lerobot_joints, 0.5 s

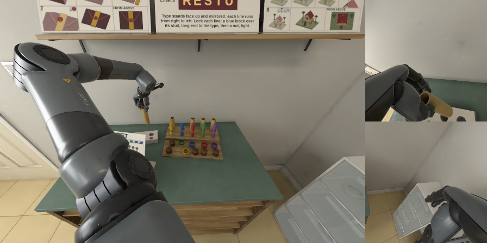R joints 74 83 -41 124 81 -89 59, 543 -205 431, 0 0 -100, 100 0 0, 96, tips 17 -13 122, 29 106 123, 6 107 125, -18 107 121. L joints 38 128 -69 85 -92 63 -98, 319 729 244, -1 -1 -100, 19 -98 0, 22, tips 17 -28 123, 25 -67 124, 6 -68 125, -14 -43 56. Torso joints 667. Base. Head 52 37. Camera 104 69 636, 49 63 -60, 79 -62 0
{"right_j1.pos": 73.9, "right_j2.pos": 82.6, "right_j3.pos": -40.9, "right_j4.pos": 123.9, "right_j5.pos": 81.2, "right_j6.pos": -88.6, "right_j7.pos": 59.1, "right_grip.pos": 100, "right_thumb_x.pos": 16.8, "right_thumb_y.pos": -12.7, "right_thumb_z.pos": 121.9, "right_index_x.pos": 29.1, "right_index_y.pos": 106.0, "right_index_z.pos": 123.5, "right_middle_x.pos": 5.6, "right_middle_y.pos": 107.0, "right_middle_z.pos": 124.6, "right_ring_x.pos": -18.0, "right_ring_y.pos": 106.8, "right_ring_z.pos": 121.1, "left_j1.pos": 38.2, "left_j2.pos": 127.9, "left_j3.pos": -69.1, "left_j4.pos": 85.0, "left_j5.pos": -91.9, "left_j6.pos": 63.4, "left_j7.pos": -97.8, "left_grip.pos": 23, "left_thumb_x.pos": 16.7, "left_thumb_y.pos": -28.3, "left_thumb_z.pos": 123.3, "left_index_x.pos": 25.3, "left_index_y.pos": -66.7, "left_index_z.pos": 124.3, "left_middle_x.pos": 5.6, "left_middle_y.pos": -67.6, "left_middle_z.pos": 124.7, "left_ring_x.pos": -13.5, "left_ring_y.pos": -42.6, "left_ring_z.pos": 56.2, "t1.pos": 666.6, "forward.pos": 0.0, "left.pos": 0.0, "turn_left.pos": 0.0, "pan.pos": 52.0, "tilt.pos": 37.1}

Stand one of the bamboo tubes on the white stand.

{"right_j1.pos": 73.9, "right_j2.pos": 82.6, "right_j3.pos": -40.9, "right_j4.pos": 124.0, "right_j5.pos": 81.1, "right_j6.pos": -88.6, "right_j7.pos": 59.2, "right_grip.pos": 100, "right_thumb_x.pos": 16.8, "right_thumb_y.pos": -12.7, "right_thumb_z.pos": 121.9, "right_index_x.pos": 29.1, "right_index_y.pos": 105.9, "right_index_z.pos": 123.5, "right_middle_x.pos": 5.6, "right_middle_y.pos": 107.0, "right_middle_z.pos": 124.6, "right_ring_x.pos": -18.0, "right_ring_y.pos": 106.8, "right_ring_z.pos": 121.1, "left_j1.pos": 36.0, "left_j2.pos": 135.6, "left_j3.pos": -84.0, "left_j4.pos": 83.2, "left_j5.pos": -82.4, "left_j6.pos": 52.7, "left_j7.pos": -102.0, "left_grip.pos": 8, "left_thumb_x.pos": 20.7, "left_thumb_y.pos": -56.7, "left_thumb_z.pos": 112.3, "left_index_x.pos": 24.3, "left_index_y.pos": -52.6, "left_index_z.pos": 119.5, "left_middle_x.pos": 5.6, "left_middle_y.pos": -51.6, "left_middle_z.pos": 117.7, "left_ring_x.pos": -13.4, "left_ring_y.pos": -42.4, "left_ring_z.pos": 56.5, "t1.pos": 666.7, "forward.pos": 0.0, "left.pos": 0.0, "turn_left.pos": 0.0, "pan.pos": 52.0, "tilt.pos": 37.1}
